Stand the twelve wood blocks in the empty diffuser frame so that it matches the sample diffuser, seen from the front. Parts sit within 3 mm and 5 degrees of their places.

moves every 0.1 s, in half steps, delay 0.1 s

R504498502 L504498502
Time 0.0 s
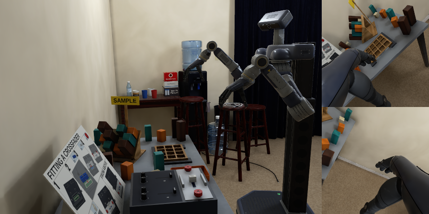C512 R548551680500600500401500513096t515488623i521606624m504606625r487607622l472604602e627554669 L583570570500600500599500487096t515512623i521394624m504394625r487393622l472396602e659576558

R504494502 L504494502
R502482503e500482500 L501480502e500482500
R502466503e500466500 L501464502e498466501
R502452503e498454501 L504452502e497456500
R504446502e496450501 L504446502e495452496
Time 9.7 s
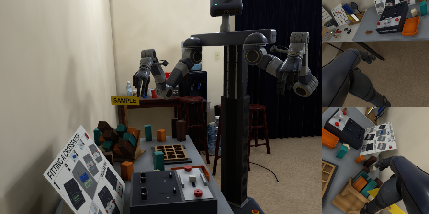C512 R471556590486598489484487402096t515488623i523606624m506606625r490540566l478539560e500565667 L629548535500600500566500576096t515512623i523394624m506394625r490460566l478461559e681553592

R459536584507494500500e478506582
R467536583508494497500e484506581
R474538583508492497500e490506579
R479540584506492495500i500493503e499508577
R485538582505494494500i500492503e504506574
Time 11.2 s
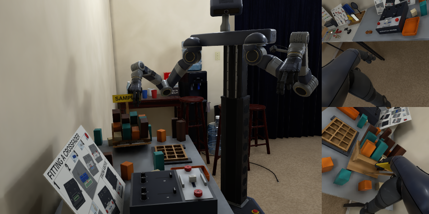C512 R459578643498600498490498401096t515488623i523605624m506606625r490540566l478539560e501568720 L628548535500600500566500576096t515512623i523394624m506394625r490460566l478461559e681553592

R502510526503502498500i500498500e507498517
R502508520r499500500e505498511
R502506513502500499500i500495501e502498506
R501504509502500499500i500495502
R501502504i500493503
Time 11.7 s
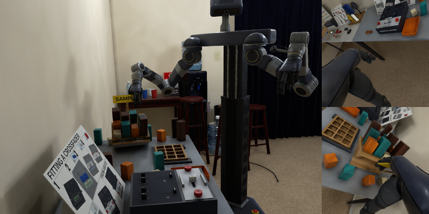C512 R460580648500600499488499401096t515488623i524606624m506606625r490540566l478539560e504568724 L628548535500600500566500576096t515512623i523394624m506394625r490460566l478461559e681553592

Ri500491503m501500500
Ri499490503r500501501
Ri499489503
R489510495504494505500t500508501i499494502m500492500r500500501
R470526479504488509500t500512501i500496501m500499500
R449546463505482514500t500513501i499497501m500502500
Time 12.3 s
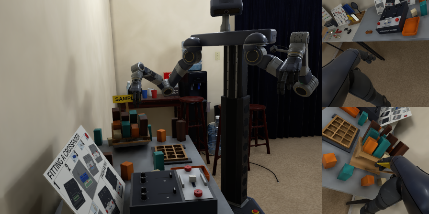C512 R459580647498600498490498401096t515493624i525606624m507602625r490540566l478539560e503568724 L629547535500600500566500576096t515512623i523394624m506394625r490460566l478461559e681553592

R431568449507478517500t500512500
R424586439510474517500t500512500r500501501
R423604435515472517500t500501500i499496501m499499500
R431618429516472518500t500503501i499493502m499495501r500501499l501500499e464486447
R514492499500504497500t500501500i499492502e511506512 L493504490 B500500500
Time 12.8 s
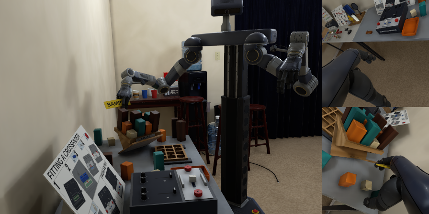C512 R438588636484598490506491401085t515507625i526606624m508608625r491540565l478539560e495564716 L629547537500600500566500575096t515512623i523394624m506394625r490460566l478461559e680553592

R548454532504514495500t500499500i496488503m497488502r499501501
Rt500493500i497490501m497487501l500500501
Rt500492500m498488500
Ri500496499m497488500r500500502
Ri500497500m497487501
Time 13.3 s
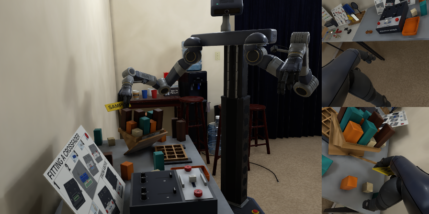C512 R443584638486599490502490400082t515502625i524595625m508602624r490540565l479539560e497565718 L629548536500600500566500575096t515512623i523394624m506394625r490460566l478461559e681553592

Rm497486501
Rm497485501
Ri499498500m496483500r499502502
Rm496482500 L500500503t500496501i500507501m500504500
Rm496481501 L480500507t500488501i500515501m500512500
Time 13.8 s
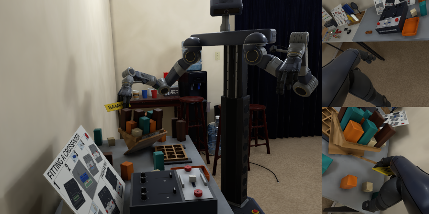C512 R442585638486598490503490400081t515501625i524593625m508600624r490539565l479539560e497565718 L628548535500600500566500575096t515512623i523395624m506394625r490460566l478461559e680553592

Rm496480501r499502503 L456500514i501514500m500512500
Ri499498501m495479501 L428500523501502502500t500487500i501511500m500512500
Rm495478501 L408502527502502503500t500493500i500505500m500510500
Rm495477501r499503503 L400502528t500494500i500503500m500505500e469492453
Rm495475500 L398502529502502503500m501500500e464486450
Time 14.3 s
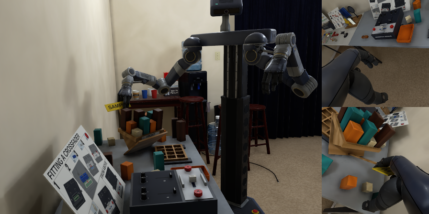C512 R442584638486598490503490401081t515501625i524594625m508600624r490539565l479539560e497565718 L611548540499600502566500575067t515495624i524413625m506412625r490460566l478461559e676553586

Rm495474500r499503504 L398502529t500493500i500504500m500502500e457486447
Rm495473499 L398502529502502503500t500498500i500501500e449484446
Rm494472499r499503504 L398502529t500495500i500502500m500503500e441484446
Ri499497500m494471499 L398502529502500503500t500501500i500499500m500501500e435484448
Rm494470499 L398502529501502504500e430482452
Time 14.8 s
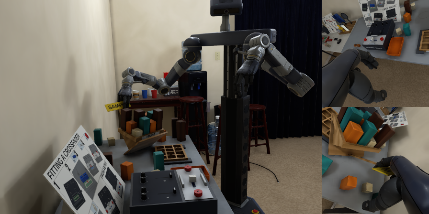C512 R442584638486598489503489401081t515501625i524594625m508599624r490540565l479539560e497565718 L583549547497600504567499574059t515489624i524416625m506415625r490460566l478461559e663549572

Rm494469499 L398502529501502504500e426482455
Rm494468498r499504505 L400502528502502503500i500499500e419480460
L400502528t500501500e415478465
Rm495467498 L399502531501502504500
L399502531501502504500
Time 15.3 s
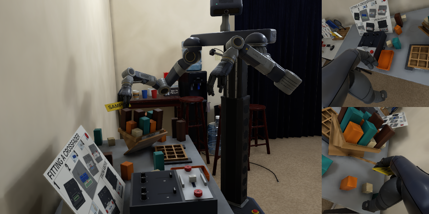C512 R442584638486598489504489401080t515501625i524593625m508599624r490540566l479539560e497565718 L555550554495600506568499573061t515491624i524415625m506415625r490460566l478461559e642543560

Rm494466498 L400502528
L400502528502502503500e413478492
Rm494466497 L400502528e417480498
L400502528501502504500e413482506
Rr499504505 L400502528501502504500e417482511
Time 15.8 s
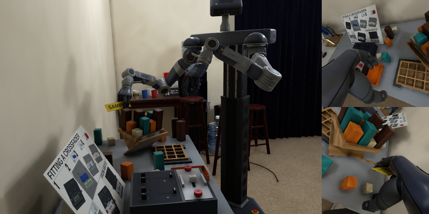C512 R442584638487598488504489401080t515501625i524593625m507599624r490540566l479539560e497565718 L527551562493599508570499572062t515491624i524415625m506415625r490460566l478461559e618538556

L400502528e416480517
L400502528502500503500e418480523
L401502527504502505500e421482527
Ri499498501 L401502527e423482533
Rm494465497 L401504527501500504500e422478539
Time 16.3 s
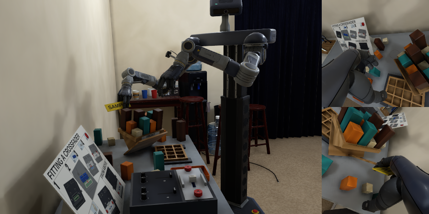C512 R442585638487598488504489401080t515501625i524593625m507599624r490540566l479539560e497565718 L499552569491599510571499571062t515491624i524415625m506415625r490460566l478461559e595532561

Rm494465496r498504505 L406514526501500504500
L411528527
L420546529
L427558526
Rm494465496 L445554520
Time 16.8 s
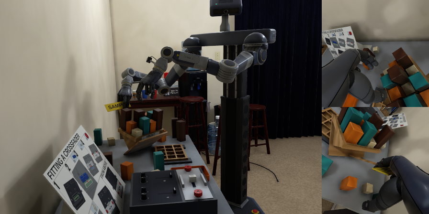C512 R442584638487598488504488401081t515501625i524594626m507598624r490540566l479539560e497565718 L474559577489599511571500570062t515492624i524415625m506415625r490460566l478461559e576529574

Ri500496500r499505506 L463538514
L482520506
hold
hold
hold
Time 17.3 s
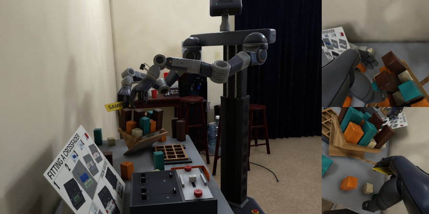C512 R442584638487598488504488401080t515501625i524593625m507599624r490540566l479539560e497565718 L467566580489599511571500570062t515492624i524415625m506415625r490460566l478461559e569530582

hold
Ri499498500
hold
L504498502
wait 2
Rr498504505
hold
Rm493464496 L502506499t500499500i500501500m500501500
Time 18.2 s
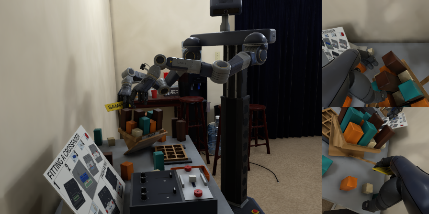C512 R442584638487598488504488401080t515501625i524593625m507599624r490540566l479539560e497565718 L467566580489599511571500570062t515492624i524415625m506415625r490460566l478461559e569530582

L501520494502502499500
Rm493464495r499504505 L500534497t500496500i500502500m500502500
Ri499499501 L498540501t500492500i500504500m500504500r500499498l501500498e501512504
L498542504t500498500i500501500m500501500r500499500l501500500e499510506
L498536504t500501500i500501500m500501500r500500501
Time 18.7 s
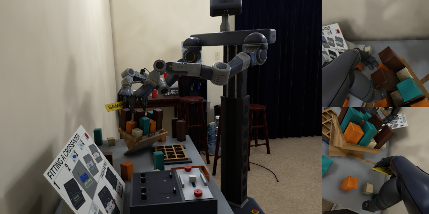C512 R442584638487598488504488401081t515501625i524594626m507598624r490540566l479539560e497565718 L466574579489599511572499570053t515486624i524418625m506418625r490460565l479461558e569533582

L499528506t500499500i500501500m500501500
L501518504t500493499i500504500m500504499r500500499l500500499
Ri498497500 L501510502t500498500i500501500m500501500r499500500l500501500
Lt500492500i500505500m500505500r500500499l500500499
Ri499496500 Lt500503500i500501500m500500501r500500501l500500501
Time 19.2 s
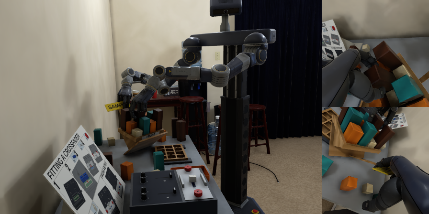C512 R442584638487598488504488401081t515501625i523594626m507598624r490540566l479539560e497565718 L466580580489599512572499570048t515483624i524420625m506420625r490460565l479461559e569535584

Lt500498500i500504500m500503500
Lt500491500i500510500m500510500
Li500512500m500513500
Lt500490500i500511500m500511500
Ri499498500 Lt501490497i499504498m500504497r500500499l500500499
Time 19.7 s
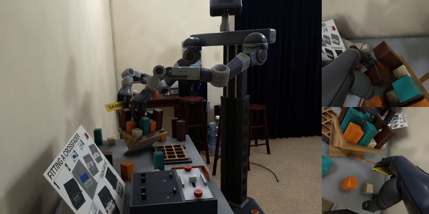C512 R442584638487598488504488401080t515501625i524593625m507598624r490540566l479539560e497565718 L466580580489599511572500570034t515478625i524429626m506429627r490460566l479461560e569535584

Lt502476492i498510496m499509495r500500497l500500497
Lt503466487i498515495m499514493l501500497
Lr500500497
Lt504467488i498519495m500517494r500500497l501499498
Rm493464496 Lr500500497l500500498
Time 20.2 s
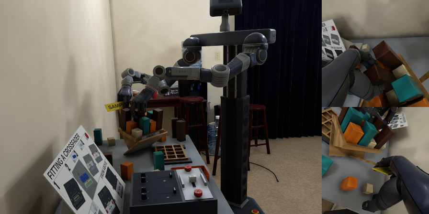C512 R442584638487598488504488401080t515501625i524593625m507598624r490540566l479539560e497565718 L466580580489599512572499570032t515476624i524429625m506429625r490460563l479461556e569535584

Ri499498501r499504504 Lr500500497l500500498
Lr500500497l500500498
hold
Rt500494500i499504501m491470498 Lt503466487r500499498l500499498
Rt500487498i499512498m489476501
Ri499511498m489478502r498503505
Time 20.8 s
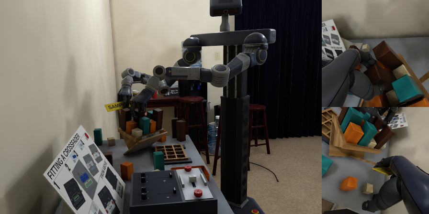C512 R442584638487598488504488401084t515499625i523596626m507599624r490541566l479539560e497565718 L466580580489599512572499570032t515476624i524429625m507429625r490460558l479460553e569535584

Ri499508497m489478502 Lr499499499l500499499
Ri501502500m488477502 L503498500
Rm488477502
Ri501499500 Lr500499499
Rm488477501r499502503
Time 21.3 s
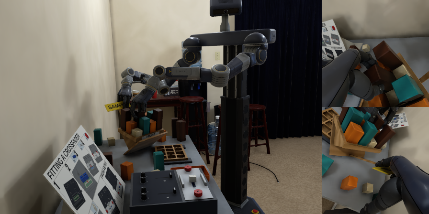C512 R442584638487599489505489401096t515488623i523607624m506604626r490541567l479539560e497565718 L466580580489599512571500570032t515476624i524429625m507429625r490459557l478458551e569535584

hold
Rm488477501r499502502
hold
Rm488478501
Rr499501501
Rm488479501
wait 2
Rm488481500
hold
Rm488482501
Rr499501501
Rm488483501
Rm488483501
Rm488484501
hold
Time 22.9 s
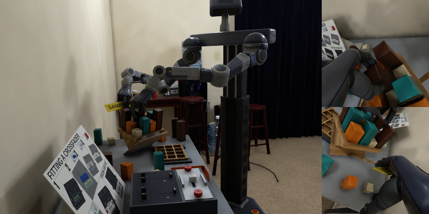C512 R442584638487599489505490401096t515488623i524606624m505605625r490540566l479539560e497564718 L466580580489599512572500570032t515476624i524429625m507429625r490458556l478458551e569535584

Rm488485501
Rr498501501
hold
Rm489485502
Rm489486502
hold
hold
hold
Rr499500502
Rm490485501r500500502
hold
hold
Rr499501501
Rm491486501
Rm491486502r499502501
Rm492486502
hold
Rm492486502
hold
hold
Rm493486502
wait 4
Lt504466487r500499499
R500502500m494486501
R506502505
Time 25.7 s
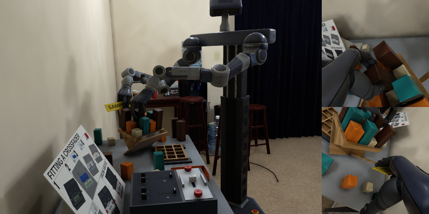C512 R442585638486599490504490401096t515488623i524606624m505607625r490540566l479539560e497564718 L465580580489599512572500570032t515476624i524429625m507429625r490458556l478458551e569535584

R515502514
R526500523m494487502
R535500531
R542502541r499500501
R548500546 L511498495500498500500
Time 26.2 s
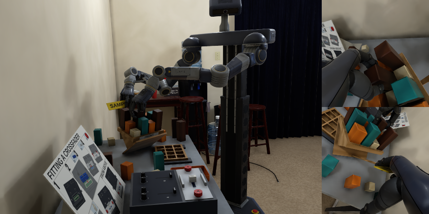C512 R447584642486598490504490401096t515488623i524606624m502607624r490541567l479539560e501567721 L465580581489599512572500569032t514476624i525430625m508428626r490457556l478458551e569535584

R554498555 Lt506466487i497517495m498519493
R553496560m498485503 L509498489
R544488554503510498500m499485503r500500499e541514520
R534478540503518493500m503494501
R525470524504524492500m505509499r501500499
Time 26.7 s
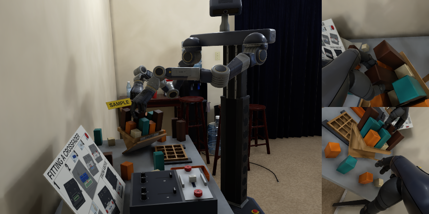C512 R460583655485599492501492400096t515488623i524606624m500595627r489541567l478539560e514574726 L466581580490599512572499570032t517477624i524430625m507429626r490457556l478458551e569536583

R516466515506526491500m505512498
R515464514505526489500
R515462514505526489500
R515462514506526491500
R515466514506526491500
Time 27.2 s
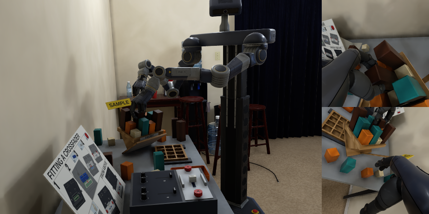C512 R464575660493600499477497403096t515488623i524606624m506606625r490541566l479539560e514573728 L465581580489599512572499570032t517477624i524430625m507429626r490457556l478458551e569535584

R513472511504522492500
R510478507502514496500
R508488504502506499500
R505496504502502499500
hold
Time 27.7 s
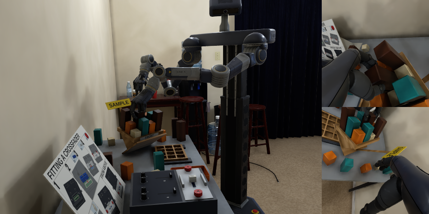C512 R467569662499600503461502408096t515488623i524606624m506606625r490541566l479539560e510570729 L465581580489599512572499570032t517477624i524430625m507429625r490457556l478458551e569535584

hold
Lt502465486i499516495m498517493
hold
R506498501
R508496501
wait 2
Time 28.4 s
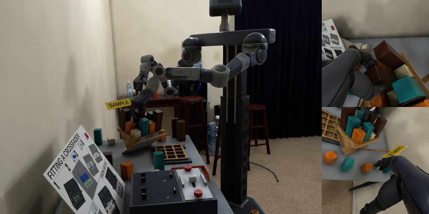C512 R467569662499600503461503408096t515488623i524606624m506606625r490541566l479539560e510570729 L465581580489599512572499570032t516476624i524430625m505429626r490457556l478458551e569535584

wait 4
L506488501
L506482501
L503476500
L500474500
L497474502
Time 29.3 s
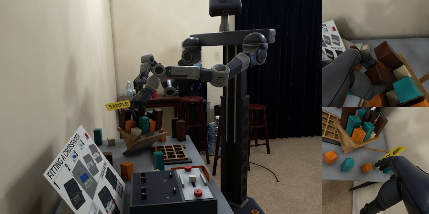C512 R467568662499600503461503408096t515488623i524606624m506606625r490541566l479539560e510570729 L465579580489599512571500570032t516477624i524430625m505429625r490457556l478458551e569535583

L498468504
L498472504
L498478501
hold
Lt502465487m501516494
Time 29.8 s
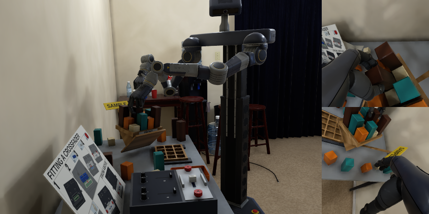C512 R467568663499600503461503408096t515488623i524606624m506606625r490541566l479539560e510570729 L463574580489599511572500570032t515477624i525430625m505429625r490457556l478458551e567532585

L506492501
hold
hold
hold
hold
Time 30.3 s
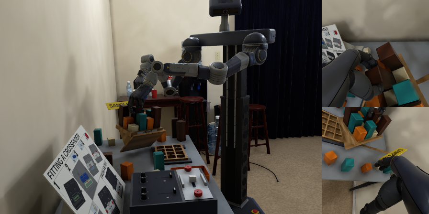C512 R467568662499600503461503408096t515488623i524606624m506606625r490541566l479539560e510570729 L463575580489599511572500570032t513477624i525431625m506429625r490457556l478458551e567532585

L506482501t506466487i497515496
L506476501
L506472501
L506474501502500499500
L506478501
hold
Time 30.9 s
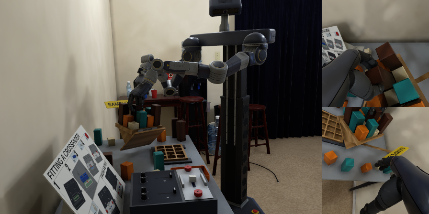C512 R467568662499600503461503408096t515488623i524606624m506606625r490541566l479539560e510570729 L463571580489599512572500570032t514477624i524430625m506429625r490457556l478458551e567530585

hold
hold
hold
hold
L508488501
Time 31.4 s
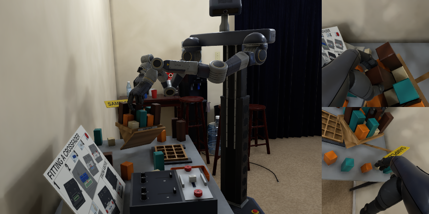C512 R467568662499600503461503408096t515488623i524606624m506606625r490541566l479539560e510570729 L463571580489599512572499570032t514477624i524430625m506429625r490457556l478458551e567530585

hold
hold
Lt506466487
hold
hold
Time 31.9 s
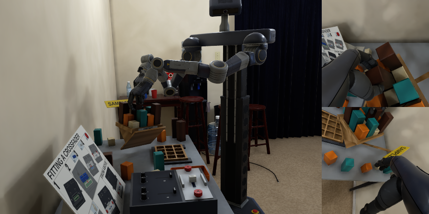C512 R467568662499600503461503408096t515488623i524606624m506606625r490541566l479539560e510570729 L463570580489599512572499570032t515477624i524430625m506429625r490457556l478458551e567530584

B501502499
B502506494
B505512488
B508518482
B511525477
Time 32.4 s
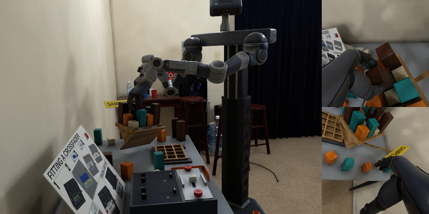C512 R468569663500600503459502409096t515488623i524606624m506606625r490541566l479539560e512570728 L463570581490599512573500568032t516477624i524430625m506429625r490457556l478458551e567530583

B513531471
B516536465
B518541460
B521546455
B523550451
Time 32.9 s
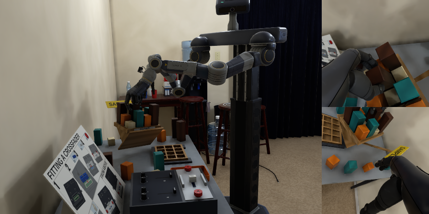C512 R476568660500600503448503415096t515488623i524606624m506606625r490541566l479539560e526570721 L460570579491599513581499558032t516477624i524430625m506429625r490457556l478458551e564530570

B525553447
B526557444
B528560441
B529562439
B530564437
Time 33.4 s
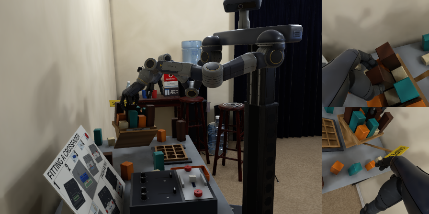C512 R487568655500600503431503428096t515488623i524606624m506606625r490541566l479539560e548570704 L455570580494599515592499540032t516477624i524430625m506429625r490457556l478458551e554530549

L504492499 B531565436
B531566436
B531565436
B531564436
B530563438
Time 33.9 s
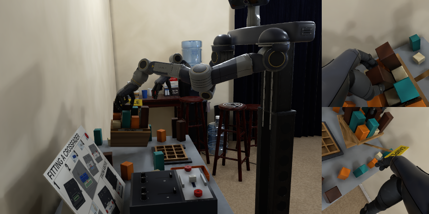C512 R499568646501600503416503446096t515488623i524606624m506606625r490541566l479539560e570570679 L449570580498599516599499516032t516477624i524430625m506429625r490457556l478458551e538530527

B529562440
B527559442
B526556445
B524552449
B522548452
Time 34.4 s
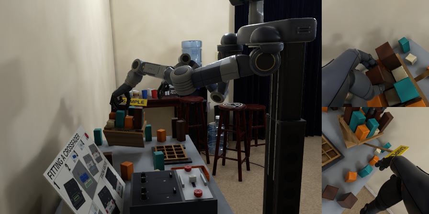C512 R507568636502600503406503466096t515488623i524606624m506606625r490541566l479539560e584570652 L444570583501599516600499494032t516477624i524430625m506429625r490457556l478458551e519530511

B520544457
B518539462
B515534467
B512528473
B509522479
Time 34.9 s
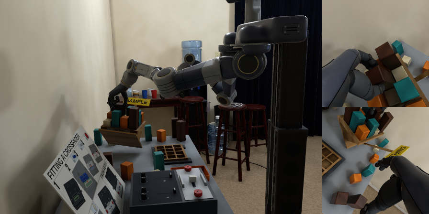C512 R511568628502600502402503480096t515488623i524606624m506606625r490541566l479539560e590570631 L441570585504599515598499480032t516477624i524430625m506429625r490457556l478458551e504530502

B506516485
B504510490
hold
hold
hold
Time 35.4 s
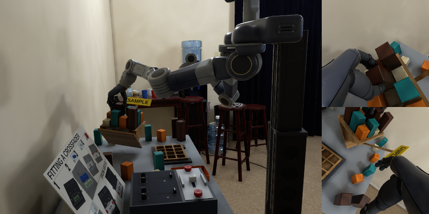C512 R512568626502600502401503485096t515488623i524606624m506606625r490541566l479539560e591570624 L440570585504599515597499476032t516477624i524430625m506429625r490457556l478458551e498530500

hold
hold
hold
hold
hold
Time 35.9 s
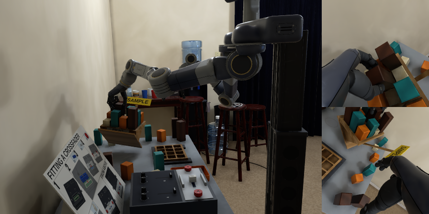C512 R512568626502600502401503484096t515488623i524606624m506606625r490541566l479539560e591570625 L440570586504599515597499476032t516477624i524430625m506429625r490457556l478458551e498530500

hold
hold
hold
hold
Lt503465487m499516495
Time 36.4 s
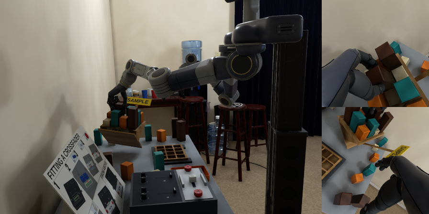C512 R512569626502600502401503484096t515488623i524606624m506606625r490541566l479539560e591570625 L441570586504599515597499476032t516477624i524430625m506429625r490457556l478458551e499530500

hold
hold
hold
hold
hold
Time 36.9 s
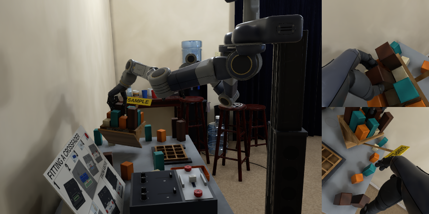C512 R512568626502600502401503484096t515488623i524606624m506606625r490541566l479539560e591570625 L440570586504599515597499476032t515477624i524430625m506429626r490457556l478458551e499530500

Lt504467487m500516494
hold
hold
hold
Lt505466487
